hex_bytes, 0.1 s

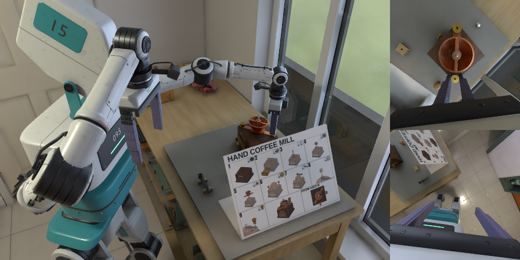R -142 517 658, 0 100 0, -28 0 -96, 128. L 302 869 1154, 0 100 0, 32 0 95, 24. Base. Camera 1001, -3 60 80, 100 4 0

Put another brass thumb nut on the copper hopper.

800800800800800800000803807816800800800E0D800800800
